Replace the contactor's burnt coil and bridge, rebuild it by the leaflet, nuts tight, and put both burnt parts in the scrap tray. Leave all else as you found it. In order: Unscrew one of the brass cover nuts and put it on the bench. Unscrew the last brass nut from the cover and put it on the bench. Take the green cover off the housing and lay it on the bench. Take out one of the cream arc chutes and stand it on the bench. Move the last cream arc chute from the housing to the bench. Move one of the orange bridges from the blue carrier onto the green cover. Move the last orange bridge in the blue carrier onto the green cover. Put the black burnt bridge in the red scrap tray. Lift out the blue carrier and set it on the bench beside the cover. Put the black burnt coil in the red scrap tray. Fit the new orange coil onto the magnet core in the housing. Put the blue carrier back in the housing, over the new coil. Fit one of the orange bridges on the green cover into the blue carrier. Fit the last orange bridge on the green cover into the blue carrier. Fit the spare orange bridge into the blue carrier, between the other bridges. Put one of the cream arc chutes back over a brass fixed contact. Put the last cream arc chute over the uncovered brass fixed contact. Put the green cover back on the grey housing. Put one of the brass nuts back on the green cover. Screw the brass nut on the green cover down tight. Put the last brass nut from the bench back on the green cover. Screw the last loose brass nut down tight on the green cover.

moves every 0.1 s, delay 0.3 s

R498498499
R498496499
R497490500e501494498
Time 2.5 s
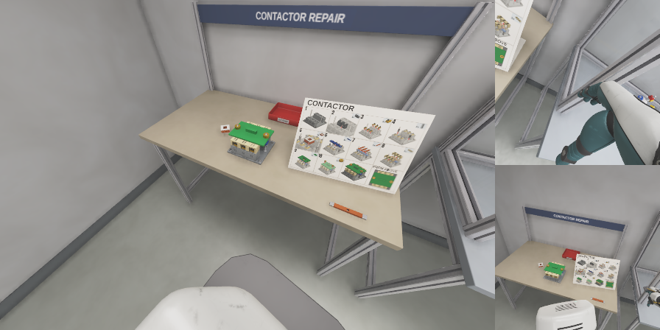C548 R659592279500600500563500578096t515488623i521606624m504606625r487607622l472604602e597500210 E538546

R497482500500500499500e501486496
R497474499501500499500e500479496
R497469498e497475498
R497465498501500499500e496473497
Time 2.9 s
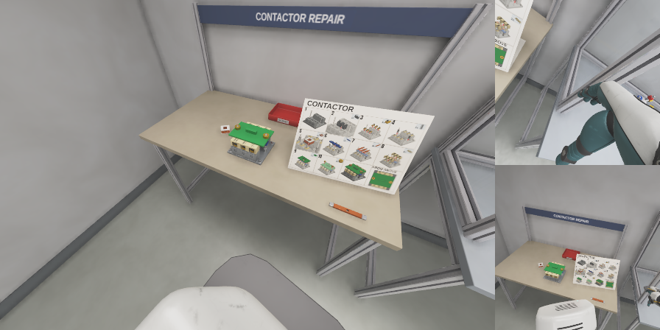C548 R659592279500600500563500578096t515488623i521606624m504606625r487607622l472604602e597501210 E538546

R497465499e496473496
R497470499e499476496
R497472499501500500500e499476497
R498472499e500477496
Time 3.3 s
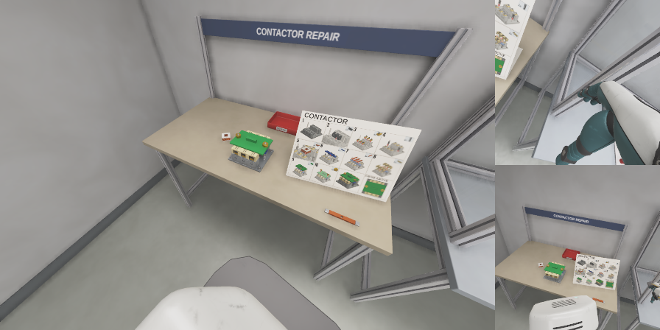C547 R660589281502600502563498578096t515488623i521606624m504606625r487607622l472604602e597501211 E538546

R498472499e500477496
R498472499500500499500e500476497
R498474499e501478497
R497481500e504482496
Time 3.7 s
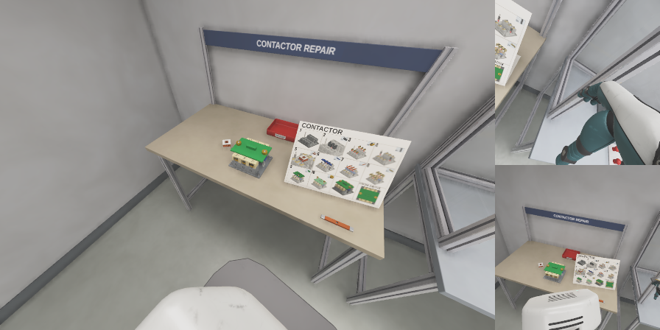C547 R661588282502600503563496578096t515488623i521606624m504606625r487607622l472604602e597500211 E538546

R497490500e505490497
hold
hold
hold
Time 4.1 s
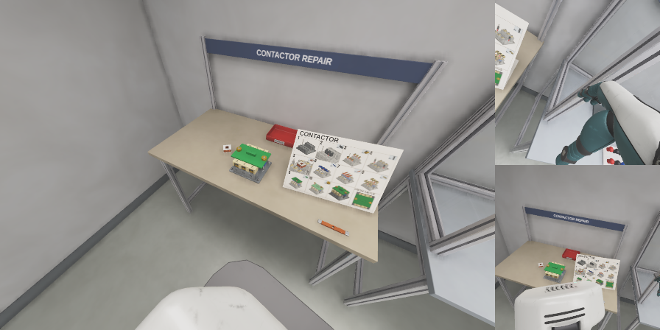C546 R662588283503600502563496578096t515488623i521606624m504606625r487607622l472604602e597500211 E538546

hold
hold
hold
B500504500
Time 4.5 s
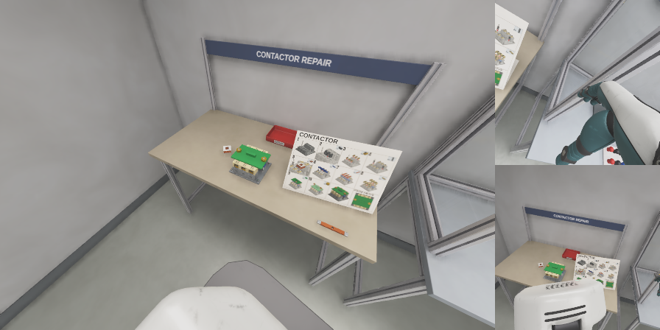C546 R662589283503600502563496578096t515488623i521606624m504606625r487607622l472604602e598500211 E538546

B501509501
B502516502
B502523503
B503530503
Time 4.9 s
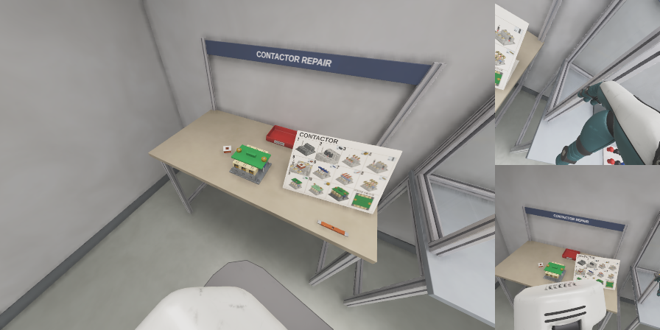C546 R661589283502600503563496578096t515488623i521606624m504606625r487607622l472604602e597500211 E538546

B503535504
B504541504
B504546505
B505552506
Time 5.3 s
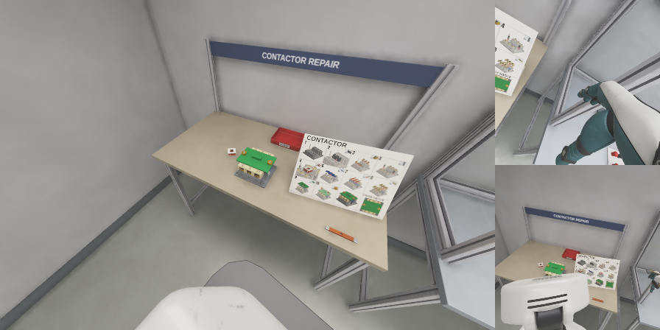C546 R661589283503600503563496578096t515488623i521606624m504606625r487607622l472604602e598500211 E538546

B505557506
B506562506
B506565507
B506568508
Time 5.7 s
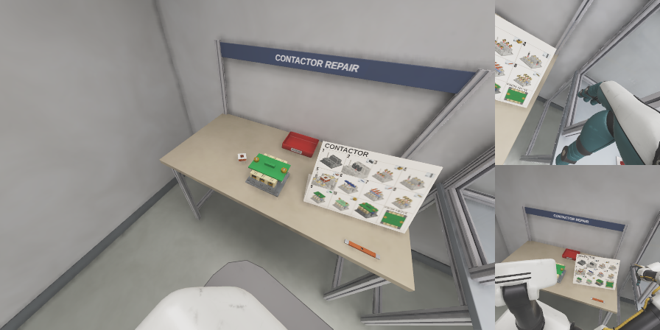C546 R661589283503600503563496578096t515488623i521606624m504606625r487607622l472604602e599500210 E538546

B506570508
B507574508
B507575508
B507576508
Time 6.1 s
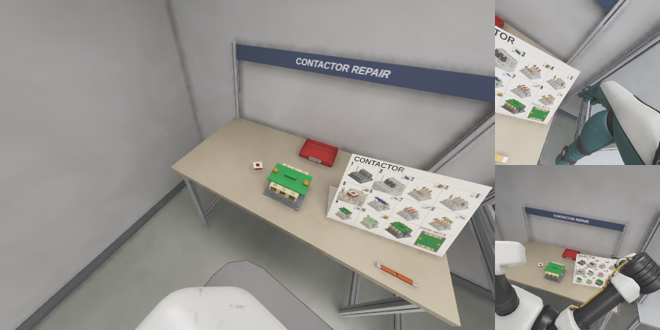C546 R661589283503600502563496578096t515488623i521606624m504606625r487607622l472604602e600500208 E538546

R497498500 B507576508
B507577508
B507576508
B507575508
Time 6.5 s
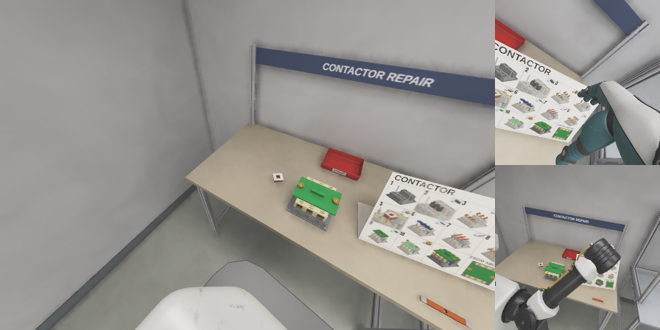C546 R661589283503600502563496578096t515488623i521606624m504606625r487607622l472604602e600500208 E538546

B507573508
B506571508
B506568508
B506565507
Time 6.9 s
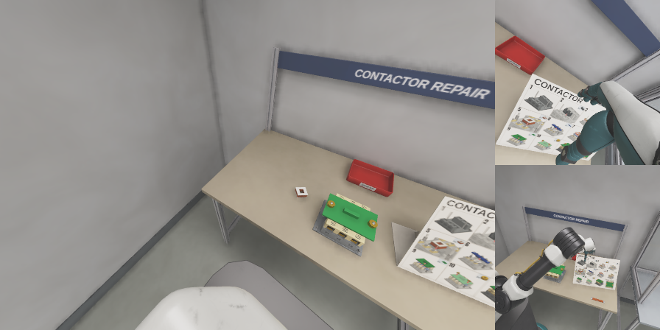C546 R662589282503600503563496578096t515488623i521606624m504606625r487607622l472604602e601500207 E538546

B506561506
B505557506
B504551506
B504547505
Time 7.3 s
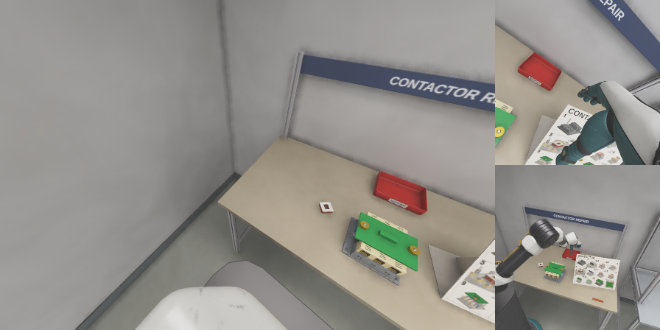C546 R662589282503600502563496578096t515488623i521606624m504606625r487607622l472604602e601500207 E538546

B504541504
B503535504
B503529504
B502523503
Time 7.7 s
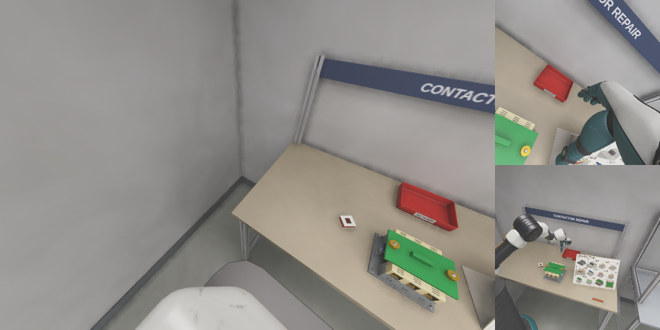C546 R662589282503600503563496578096t515488623i521606624m504606625r487607622l472604602e600500208 E538546

B502516501
B501510501
hold
hold
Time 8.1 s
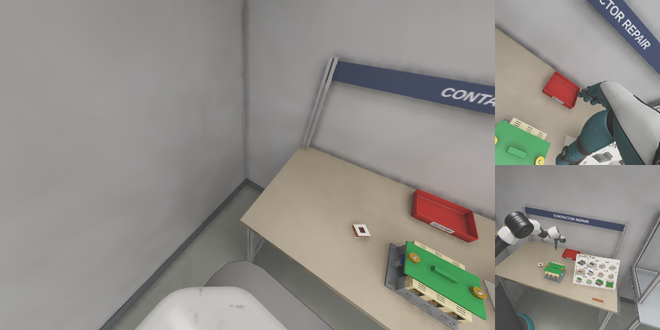C546 R662589282503600502563496578096t515488623i521606624m504606625r487607622l472604602e599500209 E538546

hold
hold
hold
hold
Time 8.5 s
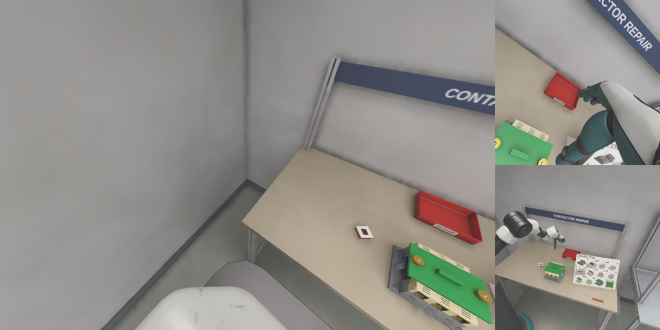C546 R662589282503600503563496578096t515488623i521606624m504606625r487607622l472604602e598500210 E538546

E490500
R498499499 E467500
E435500
E401500
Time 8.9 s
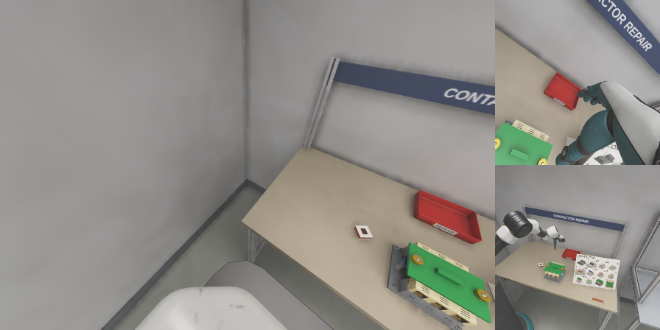C546 R662589283503600503563496578096t515488623i521606624m504606625r487607622l472604602e598500211 E538546

E373499
E353499
E346499
E351500
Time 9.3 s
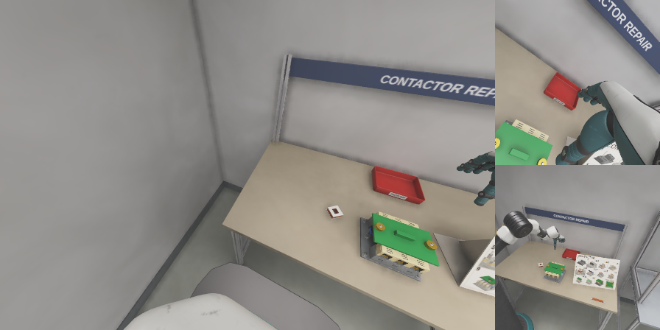C546 R641589325502600503539496592096t515488623i521606624m504606625r487607622l472604602e599500239 E523546

E368500
E394500
E429500
hold
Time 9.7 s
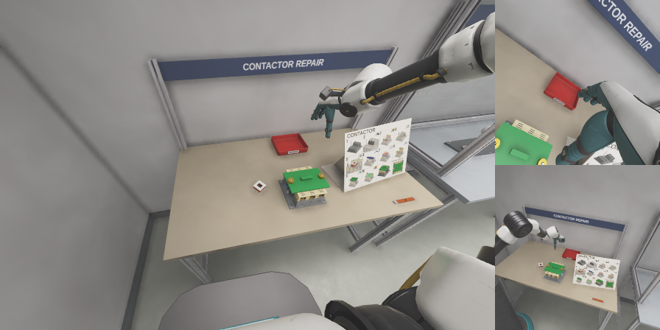C546 R557589391500600504478496597096t515488623i521606624m504606625r487607622l472604602e574500296 E487546

hold
hold
hold
hold
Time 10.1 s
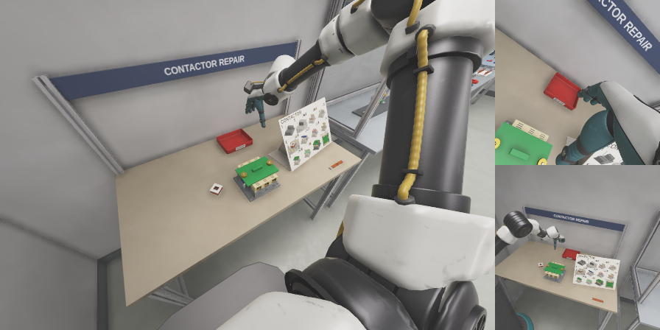C546 R506589401499600504449496586096t515488623i521606624m504606625r487607622l472604602e550500316 E469546

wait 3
Ri501500500r500489501l500498501
Ri502500500m501500500r500458494l502476507
Ri502500500m502500500r502437467l506446496
Rr503450448l507440468
Rl505462455
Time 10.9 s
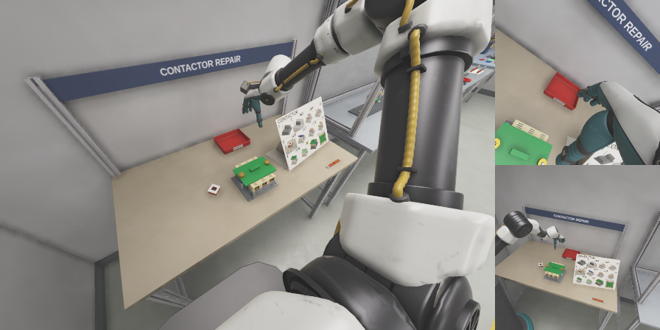C546 R504589401499600504449496586096t515488623i522605624m504606625r487599622l472602603e549500317 E468546

Rl501489465
Rl500500486
Rt500501500i500499500m500499500r500501495l500501494
R507498494499501500500t500512501i500485501m500488500
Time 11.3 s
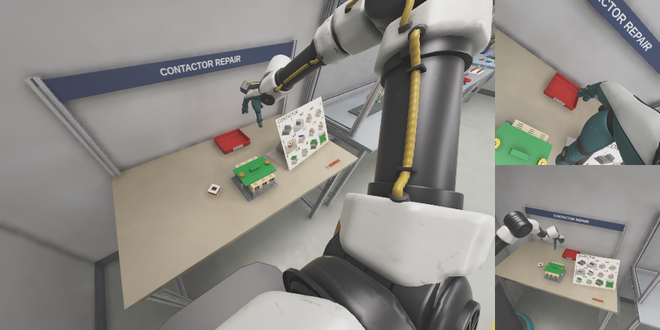C546 R504589401499600504449496586096t515488623i523606624m506606625r490539572l479537570e549500317 E468546

R519497490497503501500
R530497484496504502500t500514501i501487500m500488500
R537498480495503503500t500512500i501489500m500488500
R536500478495502503500t500513500i500488500m500488500
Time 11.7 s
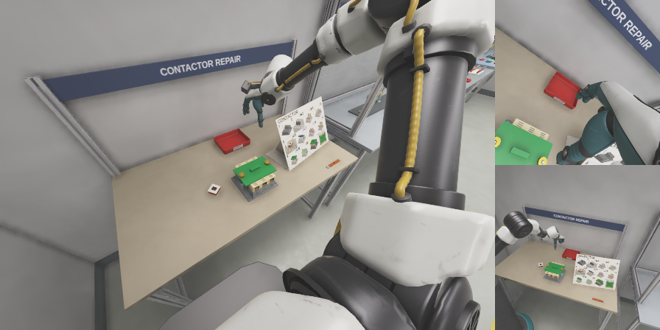C546 R506589401499600503449497586087t515495624i523596626m506599625r490540567l478539560e551500316 E468546

R530502478496500503500t500512500i500488500m500488500
R523505480497499502500t500511500i500490500m501488500
R518506483498498502500t500509500i500495500m501493500
R514507485499497502500t500502500i500497500m500495500
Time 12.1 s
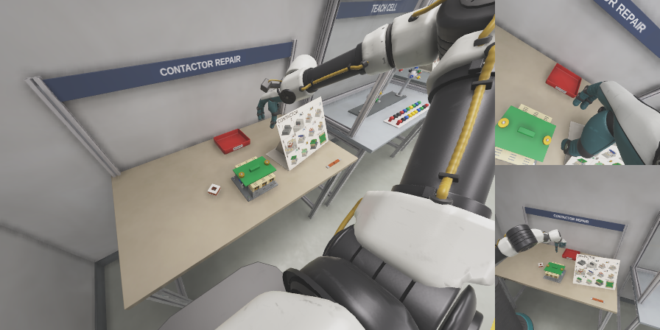C546 R519589394494600496453500588056t515511624i524580625m506584625r490540566l479539560e571506312 E468546

R511508488500496502500t500503500m500497500
R508510490500495501500t500505499i500496499m500496499r500500499
R505510493501495501500t501521495i499489498m500490497r500500497l501501498
R502511495502495501500t500507499i499496500m500496499r500500499l500501499
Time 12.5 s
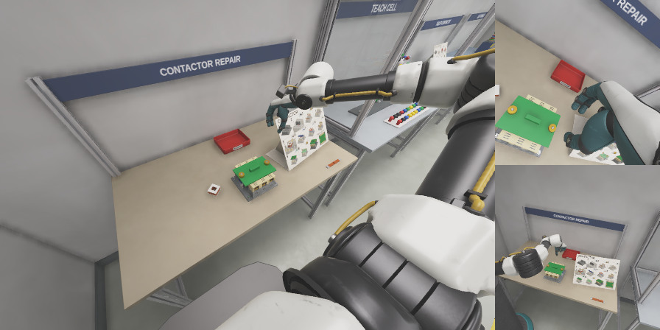C546 R527591387491599494450500587039t515519624i524573625m506574625r490540566l479539560e591523307 E468546

R498512498503495501500t500494501i500504501m500503501r500500501l500500501
R495513500504495500500l500500501
R494513501504495500500
R492514502504495500500e492562502
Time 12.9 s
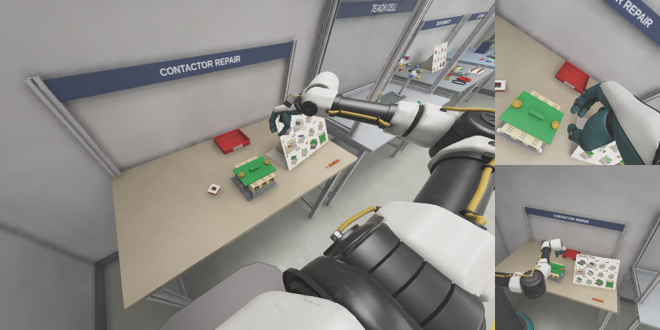C546 R529596385489599496444497583020t515532622i523566625m506567624r490540565l479539559e599547305 E469546

R490514503504496500500
R486516504503496499500
R484517504503496498500
R481518503502496498500
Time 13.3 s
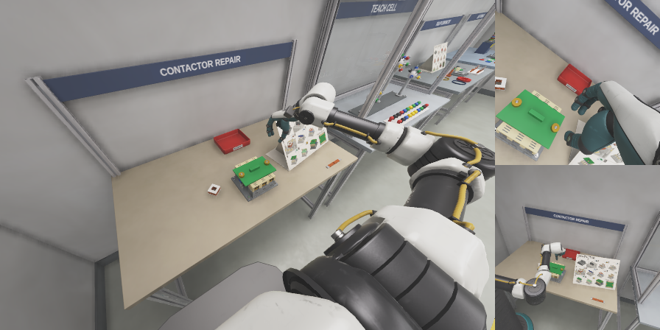C546 R527602386489599500439493579036t515521624i524572625m507572625r490540566l479539559e599561305 E469546

R479518502502496497500
R476519501501496497500
R473519500500496497500
R471520498499495496500
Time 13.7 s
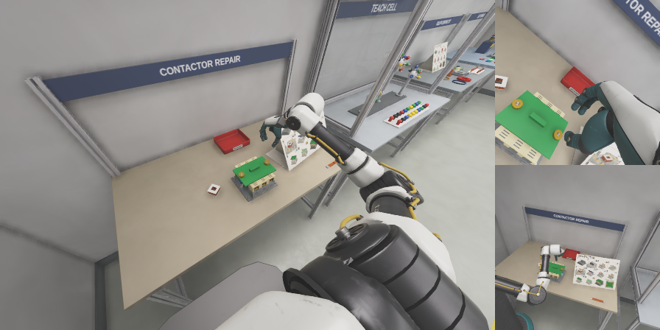C546 R521609388491600503435492575036t515521624i524572625m507572625r490540566l479539559e587590307 E468546

R468519496499495496500
R469516493498495496500
R472513492498495496500
R481508493499496497500
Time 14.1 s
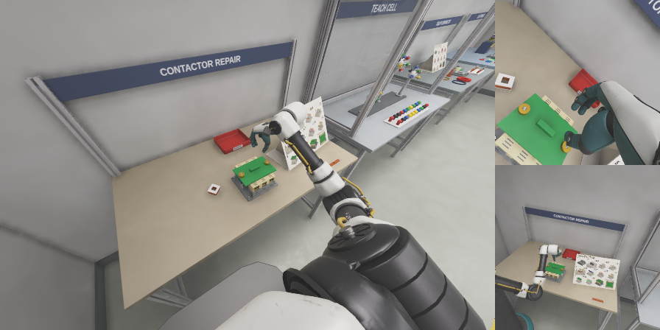C546 R510618388495600502430495571036t515521624i524572625m507572625r490540566l479539559e568607309 E468546

R491503496
hold
hold
hold
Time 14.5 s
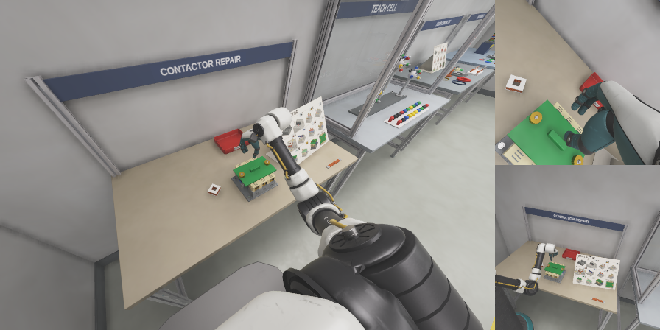C546 R501623386499600500425500567036t515521624i524572625m507572625r490540566l479539559e551615309 E468546

hold
hold
R498497498
R498496497
hold
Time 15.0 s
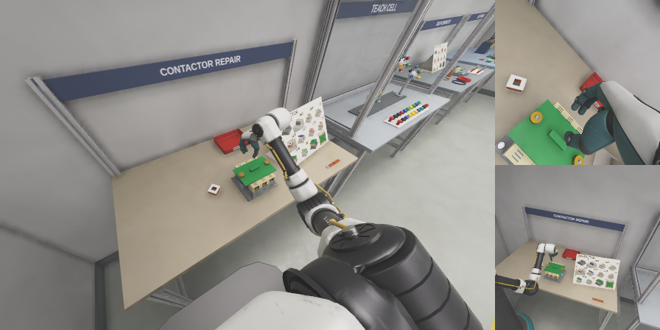C546 R501623386499600500425500567036t515521624i524572625m507572625r490540566l479539559e550615309 E468546

hold
hold
R498501497500507500500
R496504496500515500500
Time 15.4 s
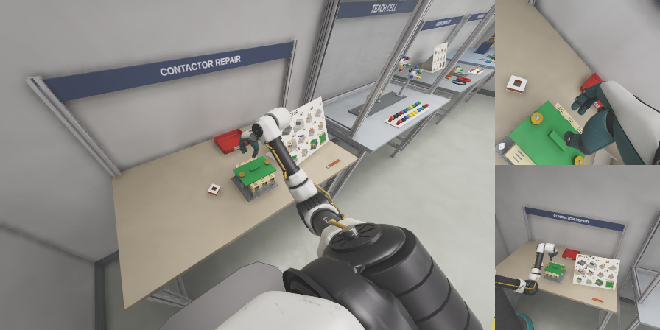C546 R501623385499600500425500567036t515521624i524572625m507572625r490540566l479539559e550615309 E468546

R495506495500519500500
R495506495500519499500
R495506495500519499500
R495506494500519500500
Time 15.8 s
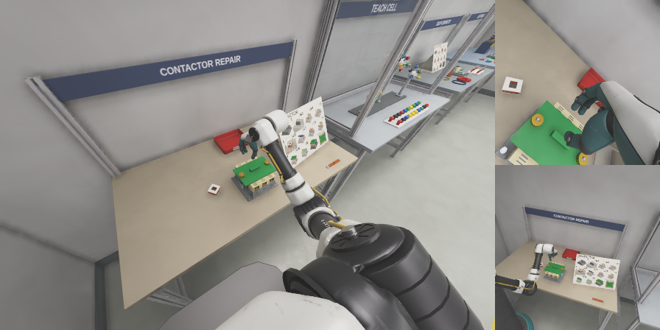C546 R500624384499600500435500576036t515521624i524572625m507572625r490540566l479539559e547617307 E468546

R496506495500519500500
R496505495500519499500
R495505495500519499500
R495505495500519499500
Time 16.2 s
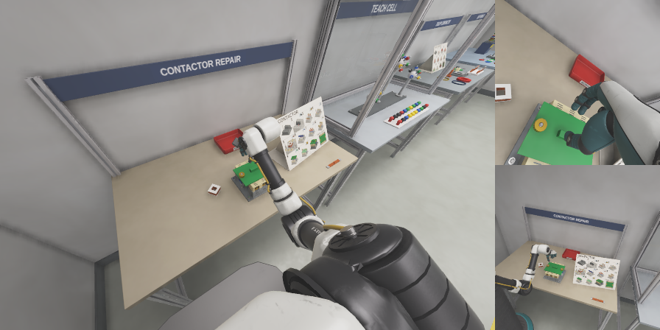C546 R499627383499600500457500590036t515521624i524572625m507572625r490540566l479539559e538623302 E468546

R495506495500519499500
R495506495500519499500
R495506495500518500500
R496506495500518500500
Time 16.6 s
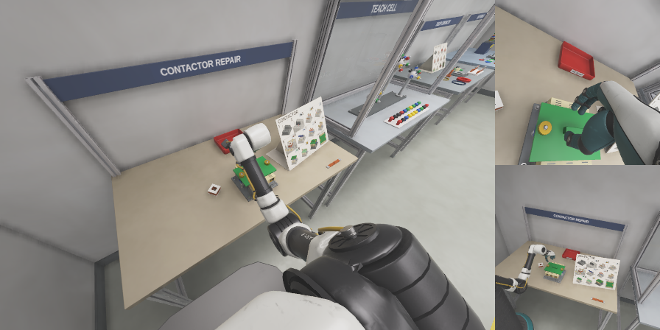C546 R497630382499600500482500598036t515521624i524572625m507572625r490540566l479539559e528626297 E468546

R496506496500519499500
R496506495500519499500
R495506495500519499500
R495505495500519500500
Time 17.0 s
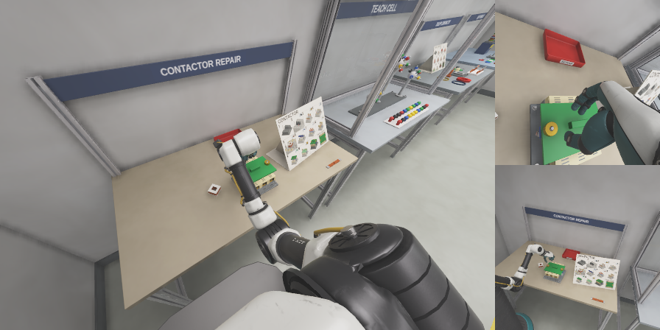C546 R496633380499600500508500600036t515521624i524572625m507572625r490540566l479539559e519627293 E468546

R495505495500519500500
R496505495501519500500
R496506495500518499500
R496505496500517499500
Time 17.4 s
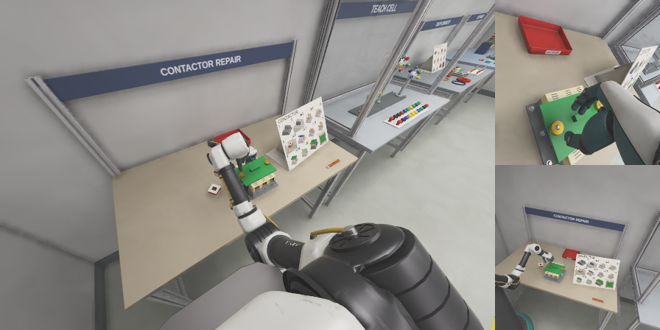C546 R494636379500600499534501594036t515521624i524572625m507572625r490540566l479539559e511626290 E468546

R497503497500512500500
hold
hold
hold
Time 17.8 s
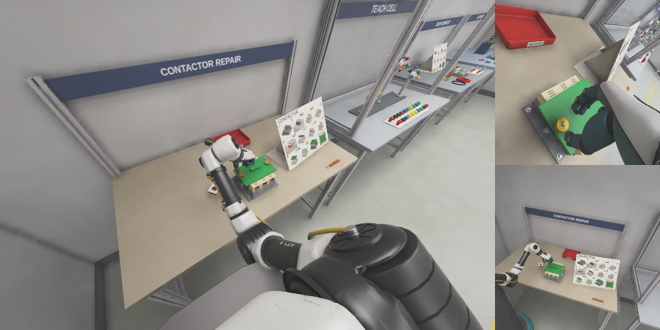C546 R492639378500600500556500583036t515521624i524572625m507572625r490540566l479539559e505625290 E468546

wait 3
R500499498
hold
hold
R500498499
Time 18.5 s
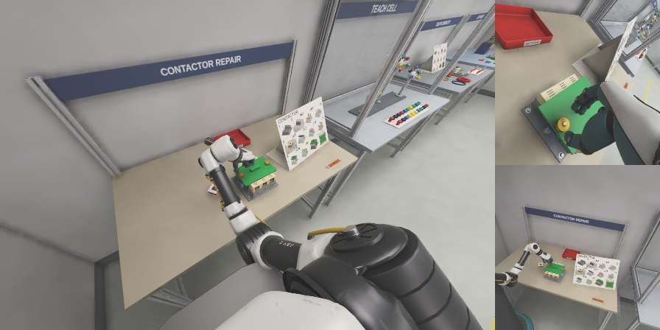C546 R492639378500600500558500582036t515521624i524572625m507572625r490540566l479539559e505624290 E468546

hold
R500499499500504500500
R499502499500511500500
R499505499500516500500
R499507499500518499500
R499506499500519499500
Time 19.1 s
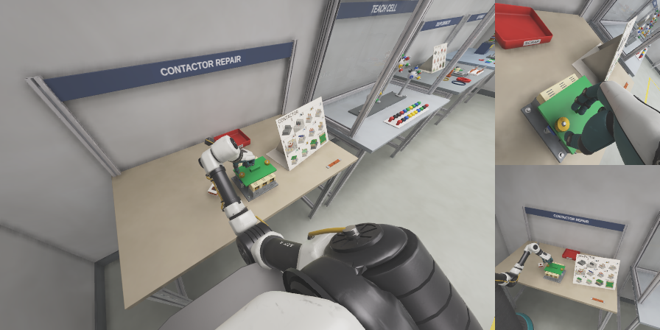C546 R493639378500600500559500581036t515521624i524572625m507572625r490540566l479539559e505624290 E468546

R499506499500519500500
R500506499500518500500
R500506499500518500500
R500506499500517500500
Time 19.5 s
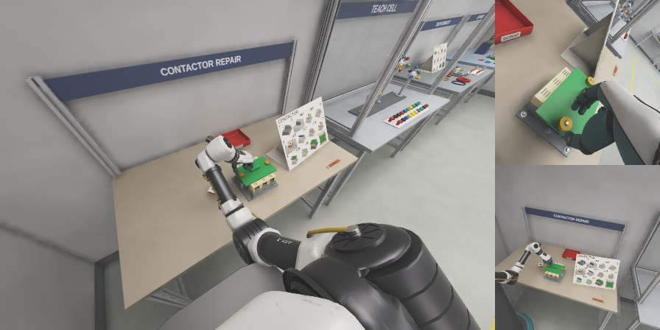C546 R492642378500600500576500564036t515521624i524572625m507572625r490540566l479539559e502622292 E468546

R500506499501514500500
R500508498500508500500
R499510498500504500500
R499509498500501500500
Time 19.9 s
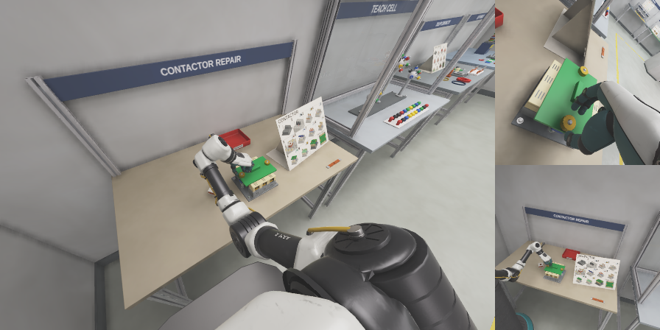C546 R492645378500600500590500543036t515521624i524572625m507572625r490540566l479539559e500619296 E468546

hold
hold
hold
R500498499500499500500t500511500i500489500m500489500
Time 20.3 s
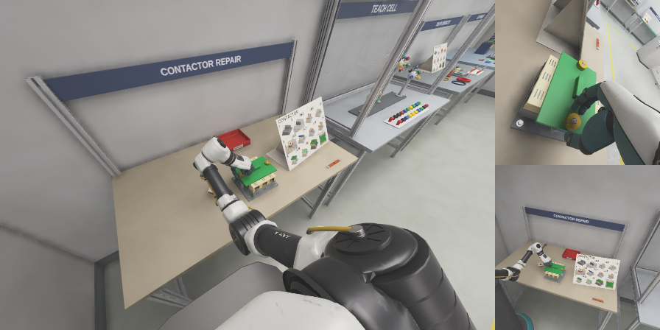C546 R492649378500600500593500536036t515521624i524572625m507572625r490540566l479539559e500618296 E468546

Rt500506499i500497499m500497499r500500499
R500499499500497500500t501515497i499492498m499493498r500500497l500500498
R500499499500495500500t502523493i499489497m499490496
R500498499500491500500t502524492i499488497r500500497l501500497
